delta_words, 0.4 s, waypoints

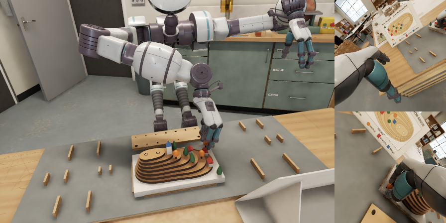R 118 554 691, -19 98 -6, 30 -1 -95, 15, tips 22 33 153, 23 81 155, 9 55 81. L 543 352 990, 0 100 0, -15 0 99, 119, tips 21 14 152, 30 -130 154, 6 -130 154. Base. Camera 1393, -3 51 86, 100 6 0

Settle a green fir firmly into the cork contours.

R left 1 up 17 open 8t500495500i500506500m500499508 L right 0 B500500500
